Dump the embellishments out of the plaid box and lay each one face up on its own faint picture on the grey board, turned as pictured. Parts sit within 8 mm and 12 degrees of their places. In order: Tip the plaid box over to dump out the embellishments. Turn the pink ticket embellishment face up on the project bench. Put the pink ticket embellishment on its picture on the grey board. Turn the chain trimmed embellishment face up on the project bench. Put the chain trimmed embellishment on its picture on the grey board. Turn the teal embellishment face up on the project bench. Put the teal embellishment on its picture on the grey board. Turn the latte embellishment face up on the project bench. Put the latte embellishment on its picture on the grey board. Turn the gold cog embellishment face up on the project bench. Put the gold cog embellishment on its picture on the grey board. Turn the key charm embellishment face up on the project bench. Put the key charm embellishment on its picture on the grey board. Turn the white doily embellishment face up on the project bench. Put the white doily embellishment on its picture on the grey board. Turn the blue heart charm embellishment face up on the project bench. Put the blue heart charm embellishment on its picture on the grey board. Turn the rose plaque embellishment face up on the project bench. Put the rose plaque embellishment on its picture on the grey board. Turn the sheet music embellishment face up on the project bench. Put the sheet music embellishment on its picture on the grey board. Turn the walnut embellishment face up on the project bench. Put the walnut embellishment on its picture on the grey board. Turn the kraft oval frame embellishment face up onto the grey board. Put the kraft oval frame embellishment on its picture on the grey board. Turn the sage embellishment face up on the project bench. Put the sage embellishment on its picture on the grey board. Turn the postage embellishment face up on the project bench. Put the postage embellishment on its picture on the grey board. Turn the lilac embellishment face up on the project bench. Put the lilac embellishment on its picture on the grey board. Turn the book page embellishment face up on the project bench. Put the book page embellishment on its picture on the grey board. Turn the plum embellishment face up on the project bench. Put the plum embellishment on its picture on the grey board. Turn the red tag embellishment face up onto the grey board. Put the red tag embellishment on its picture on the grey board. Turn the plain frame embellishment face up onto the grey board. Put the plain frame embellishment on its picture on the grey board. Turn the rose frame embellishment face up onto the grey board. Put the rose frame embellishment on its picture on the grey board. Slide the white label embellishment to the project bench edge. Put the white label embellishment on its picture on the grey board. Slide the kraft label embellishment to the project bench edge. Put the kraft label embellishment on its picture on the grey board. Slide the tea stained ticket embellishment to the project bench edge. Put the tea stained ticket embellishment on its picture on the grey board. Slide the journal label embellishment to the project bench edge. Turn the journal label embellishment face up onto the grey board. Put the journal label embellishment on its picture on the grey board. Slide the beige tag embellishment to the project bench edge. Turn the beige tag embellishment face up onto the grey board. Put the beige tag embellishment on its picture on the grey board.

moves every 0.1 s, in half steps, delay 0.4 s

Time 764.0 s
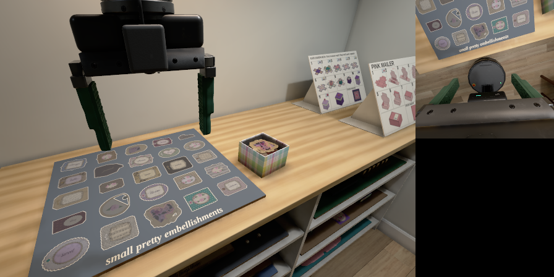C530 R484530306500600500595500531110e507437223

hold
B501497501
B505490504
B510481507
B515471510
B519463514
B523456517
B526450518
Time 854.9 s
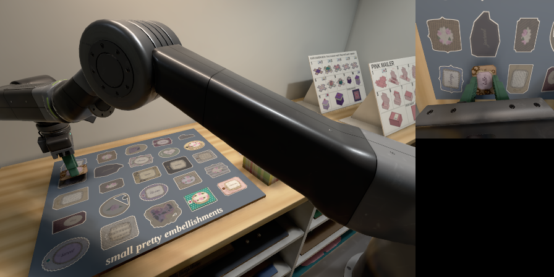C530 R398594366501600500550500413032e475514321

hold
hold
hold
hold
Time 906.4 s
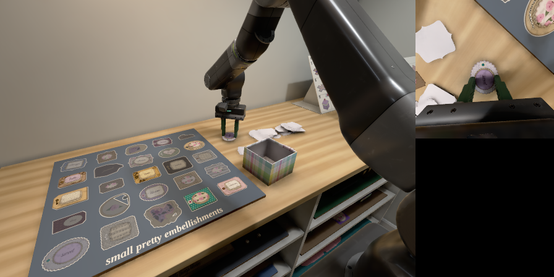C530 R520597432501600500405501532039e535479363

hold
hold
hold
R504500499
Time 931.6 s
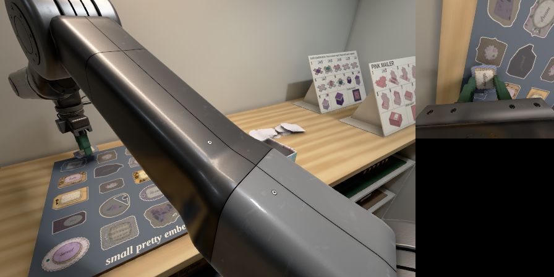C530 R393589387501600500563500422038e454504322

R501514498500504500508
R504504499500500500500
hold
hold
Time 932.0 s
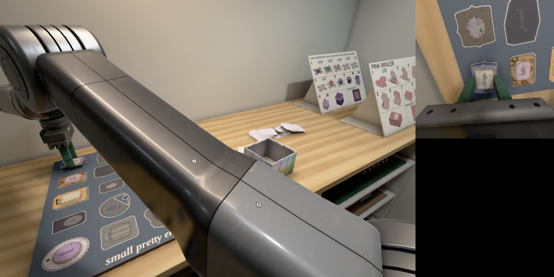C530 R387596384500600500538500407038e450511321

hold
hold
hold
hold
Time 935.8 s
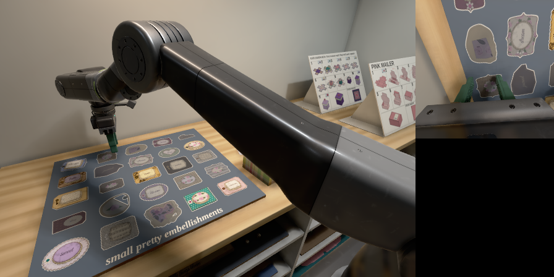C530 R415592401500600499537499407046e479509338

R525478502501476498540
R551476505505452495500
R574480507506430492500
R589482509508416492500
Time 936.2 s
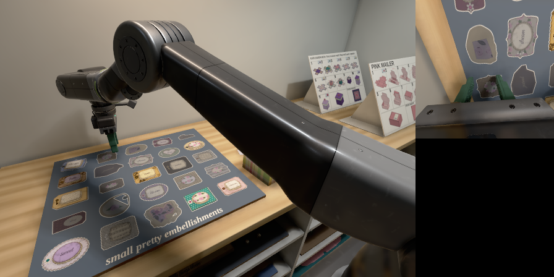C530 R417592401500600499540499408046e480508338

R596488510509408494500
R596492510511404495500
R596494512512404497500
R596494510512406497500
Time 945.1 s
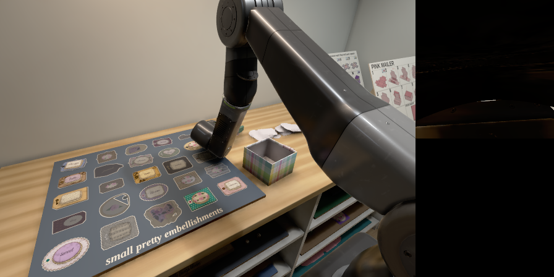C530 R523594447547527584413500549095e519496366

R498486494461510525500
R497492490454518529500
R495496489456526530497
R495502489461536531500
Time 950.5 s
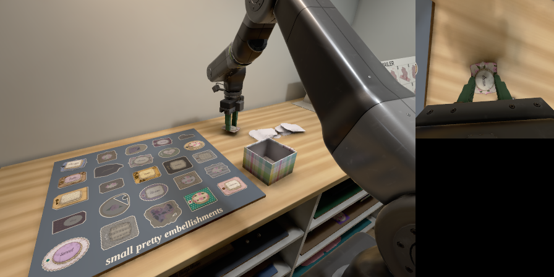C530 R521593441500600500560500580039e532484363

R397492432500462500500
R399494432500462500500
R399496432500462500500
R399496432499462502500
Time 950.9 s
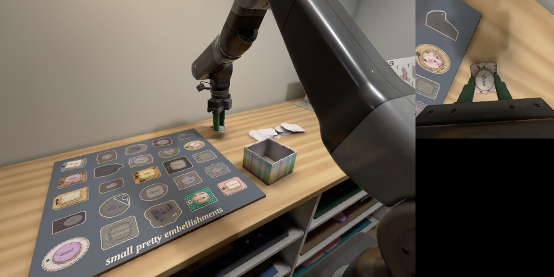C530 R503590430500600500541500591039e522478354

R397496432499462502500
R397496432500462500500
R399498432500462500500
R401502431500464500500
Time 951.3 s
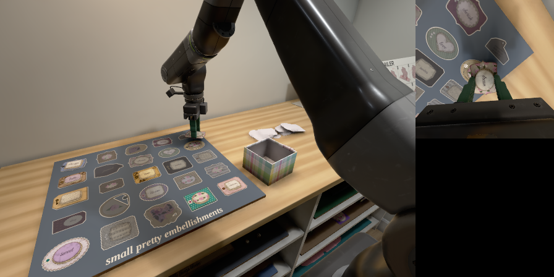C530 R480589415501600500512500599039e511476345

R404512437501464502500
R415522444499468502500
R447532463498480501500
R477536483500492500500
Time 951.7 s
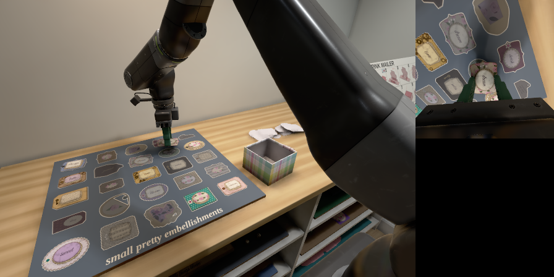C530 R460588402501600500486500599039e502477338

R495526495501498502500
R501512498501500502508
hold
hold
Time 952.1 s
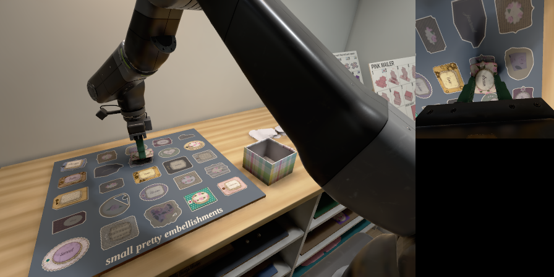C530 R442595390501600500464500593039e491484332

hold
hold
hold
hold
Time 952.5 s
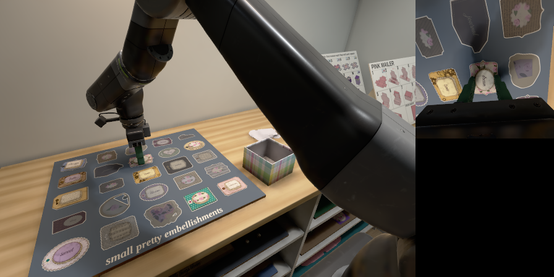C530 R441597389500600500464500593047e491484333

hold
R504498501
hold
R504498501
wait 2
R511484501
R523470508499500502518
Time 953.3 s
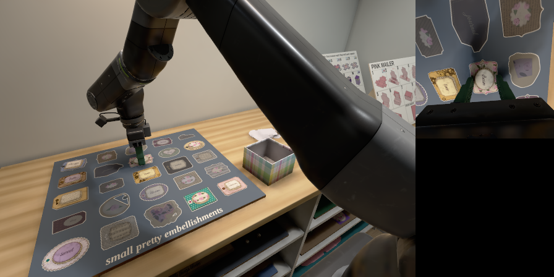C530 R442597390500600500464500593047e491484333

R556462522498502507500
R588462535497504511500
R608468541497504513500
R616476546497504513500
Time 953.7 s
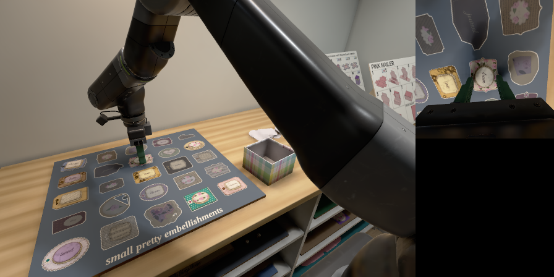C530 R443595390500600500463500593047e492483333

R620484547495506514500
R620490547496506516500
R620490547498506515500
R618490547497506513500
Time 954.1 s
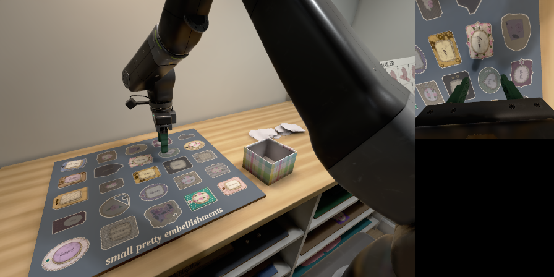C530 R463588398491600498466499594065e504474336

R618492547497504513500
R618492547497504513500
R618490547497506513500
R618492545498506515500
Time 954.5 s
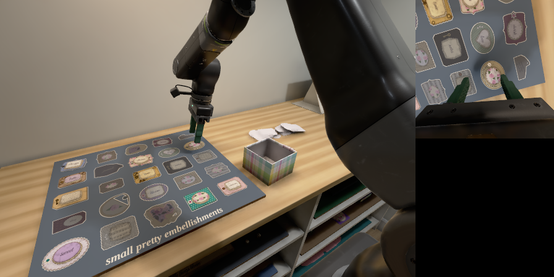C530 R489586409479598496471498596065e522468343

R618492545500504515500
R618492547499504513500
R618496547497506513500
R616502546498506515500
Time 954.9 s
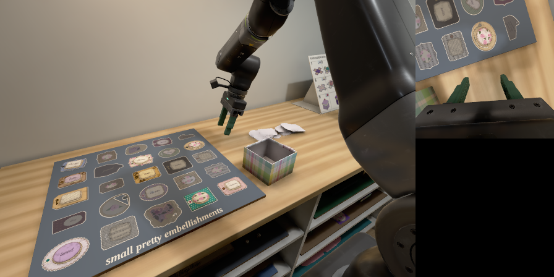C530 R515584420469595495475497597065e538468351

R611512543500504515500
R599520538499504513500
R564528524
R530528511501502502500
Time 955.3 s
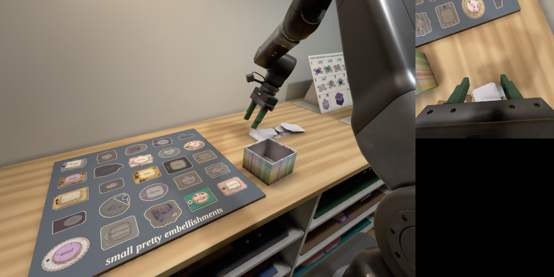C530 R545584432456590495479495598065e559474361

R507516502
hold
hold
hold
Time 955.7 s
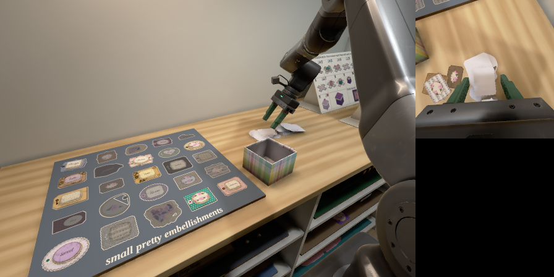C530 R560589438451587495482495598065e570483368

hold
R499498496
R497498495
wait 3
R493508496
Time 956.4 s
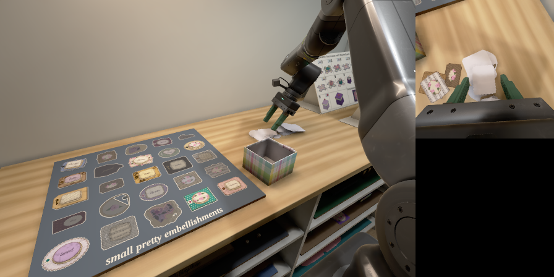C530 R561590438451587496482495598065e570483368

R488520495501500502500
R488526495
R491526496
R493518496
R497510497
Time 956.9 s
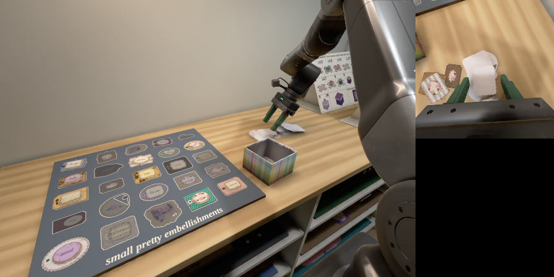C530 R559592438451587496482495598065e569484369

hold
hold
hold
R499498498500500500497
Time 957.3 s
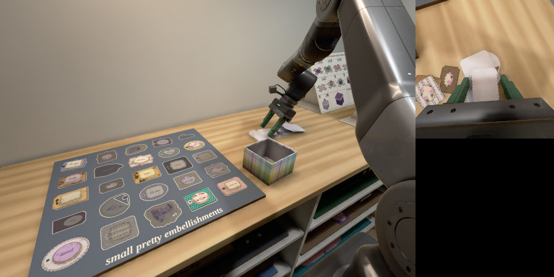C530 R558597438450587496482494598065e569486370

hold
hold
hold
R499498498500500500497
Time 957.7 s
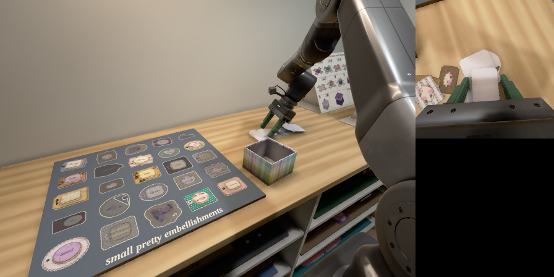C530 R558597438450587496482494598065e569486370

hold
R499498498500500500497
hold
R499498498500500500497
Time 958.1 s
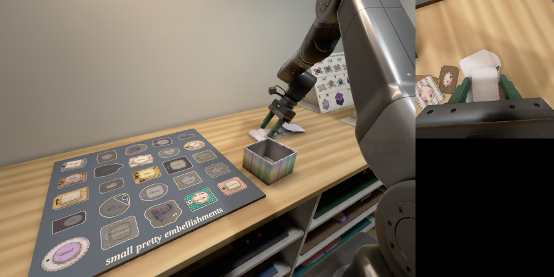C530 R558597438450587496482495598058e569486370

hold
R499492498
R499482496
R499474496
R499472498
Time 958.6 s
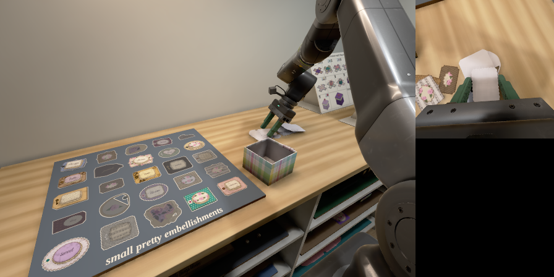C530 R558597438450586495482495598056e569486370

R499478498
hold
hold
hold
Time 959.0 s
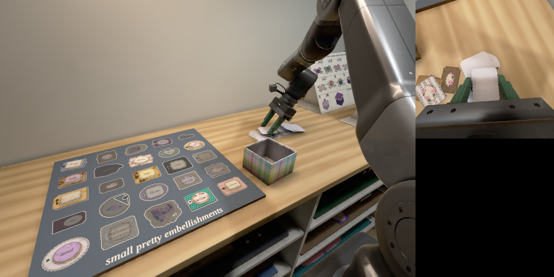C530 R558593438450586495482495598056e569484369

R497482497503498495496
R495464495503494487508
R485456490506490467500
R477462485511484449500
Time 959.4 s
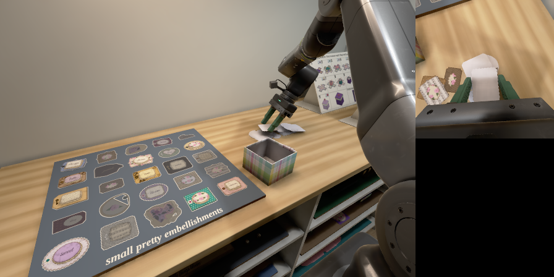C530 R558592438450586495482495598056e569483368

R473470482516482442500
R474480482518482442500
R477488483519480441500
R475492484522480442500
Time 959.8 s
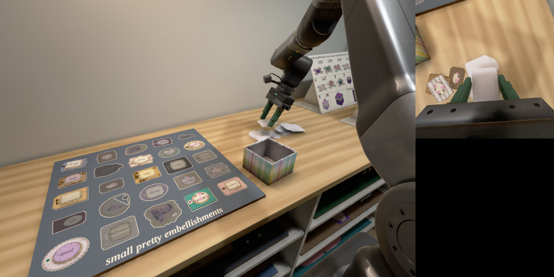C530 R556585436466594496475495597056e564478364

R473494484526480443500
R475496484529480445500
R475500484529478447500
R475502484532478448500
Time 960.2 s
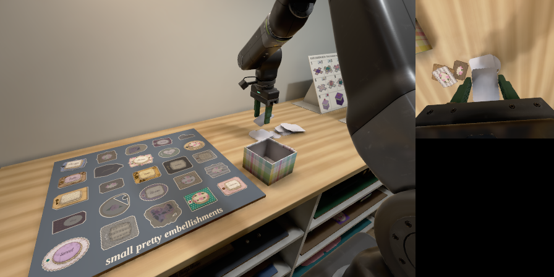C530 R550581433515598510457497590056e544468353

R476502486534480449500
R476506486537478451500
R476512488539478452500
R476518488540478456500
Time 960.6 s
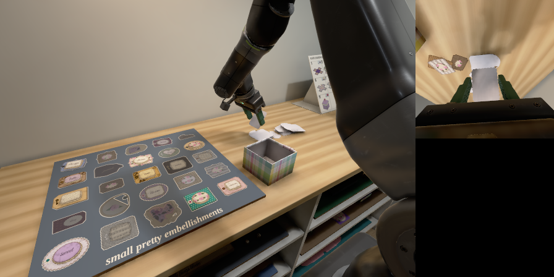C530 R544581429549580536442499582056e532468348

R478536489536480464500
R483550492528486474500
R490544492515492488500
R496528493505498497516
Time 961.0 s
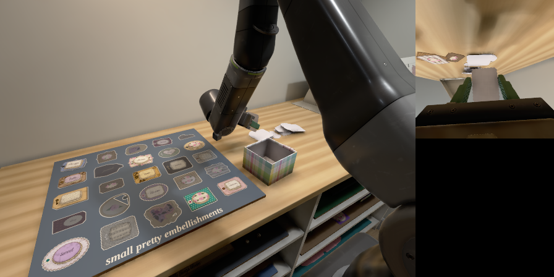C530 R539583427563549560431500573056e524474351

R500512494
R499502498
hold
hold
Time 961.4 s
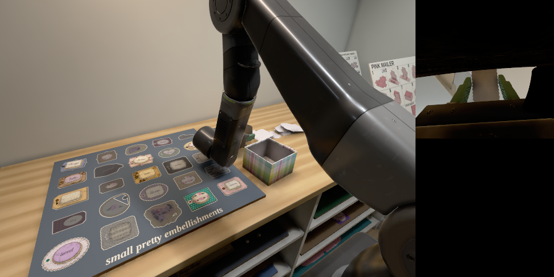C530 R535593424563527572425500566056e515491360

hold
R501498498499500502500
R501490498489500511500
R501482498475500521497
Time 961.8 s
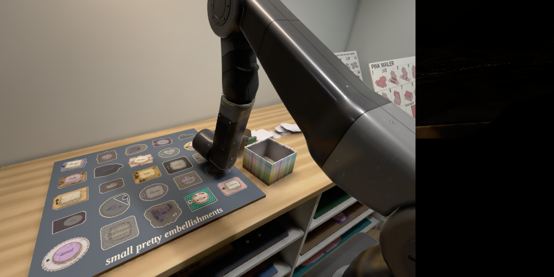C530 R535594424564527572425500566072e515491360

R498486494463500531500
R495494491455500539500
R493500488451500542497
R491504488453500541500
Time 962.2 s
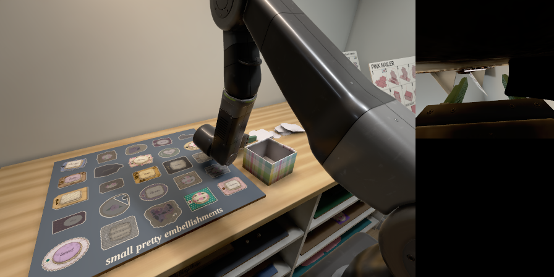C530 R535592424562536570425500566072e516488359

R489504490457500540497
R493504489460500537500
R493506489459500534497
R493508488457500534500
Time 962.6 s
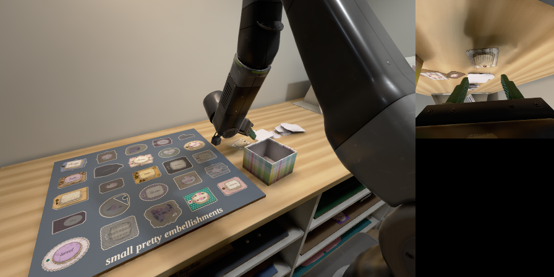C530 R534592422546573551425501566067e525473351

R493508488458500536497
R493506488463500533500
R493506489470498527497
R496502493483498515500
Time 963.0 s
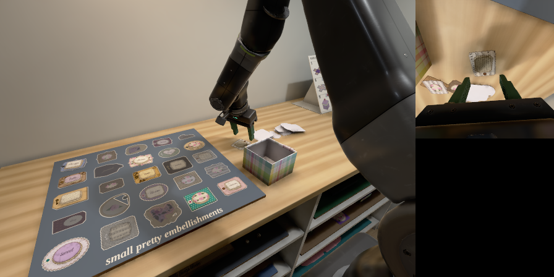C530 R532593421522594525425500566061e530468348

R499500496495500503497
hold
R499498498500500500497
R501498498
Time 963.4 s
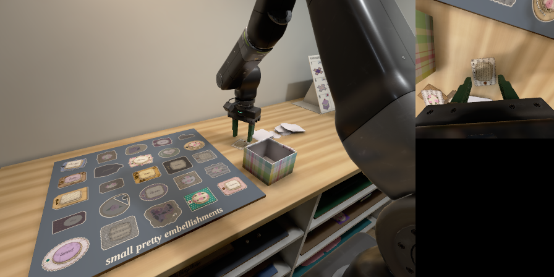C530 R531595419500600501424500565055e536470353

hold
hold
R496508493
R491516490
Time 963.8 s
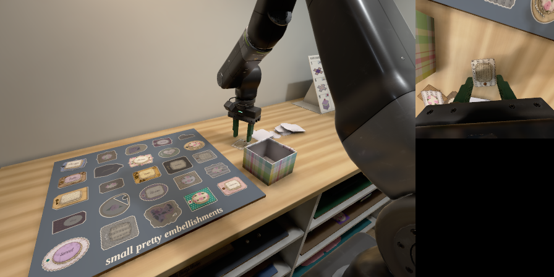C530 R531594419500600500424500565049e537471354

R491518490
R494518493
R497514497
R499508498500498500500
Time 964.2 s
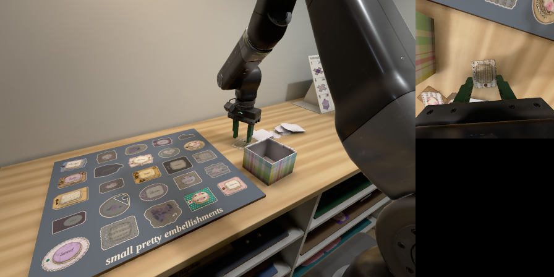C530 R530596418500600500424500565049e537471354

hold
R501500498
R501500498500500500497
hold
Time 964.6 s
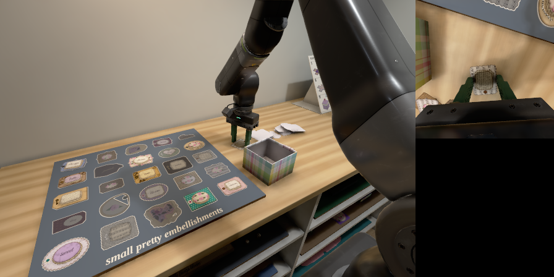C530 R529600418500600500424500565049e535473355

hold
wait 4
R499500498500500500497
hold
R499500498500500500497
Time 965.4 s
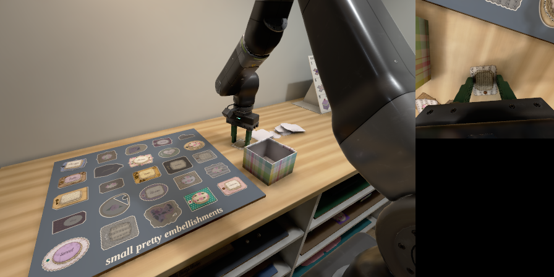C530 R529600418500600500424500565045e535473355

hold
R501500498502500499497
hold
R499500498500500500497
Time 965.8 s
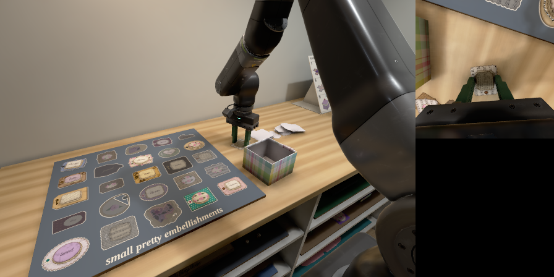C530 R529600418500600500424500565039e535473355

hold
R499500498500500500497
R499498498
R499488498
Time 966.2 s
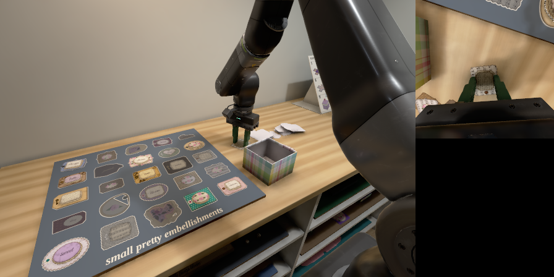C530 R529600417500600500424500565036e535473355

R499478498
R502474499
R502474499
R499484498
R499494498
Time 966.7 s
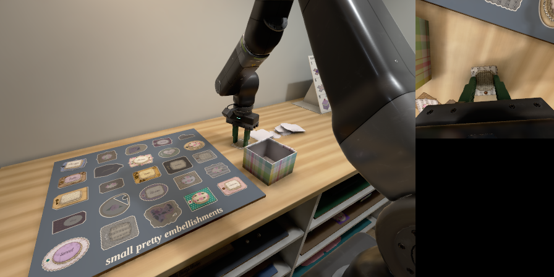C530 R529598417500600500424500565035e535471354

hold
hold
hold
hold
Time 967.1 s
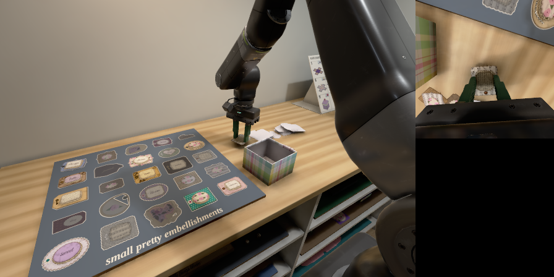C530 R529594417500600500424500565035e536470352

R501500498
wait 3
R497488497500514500500
R490480492500530500500
R480478487500556500500
R474482480500580500500
R469486477500590500500
